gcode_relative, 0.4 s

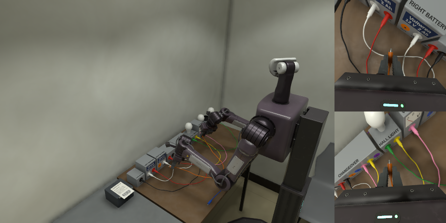R 540 -103 136, 49 -9 -87, -49 -85 -19, 10. L 536 238 79, 30 16 -94, 48 -88 0, 10. Base. Camera -244 1229 1132, 56 -68 -47, -77 -64 -1

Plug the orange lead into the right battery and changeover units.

T1 G91 G1 X6.9 Y113.4 Z-34.1 A5.4 B2.2 C20.2 S0.2
T2 G91 G1 X12.8 Y8.3 Z-0.3 A0.0 B0.1 C-19.7 S0.1
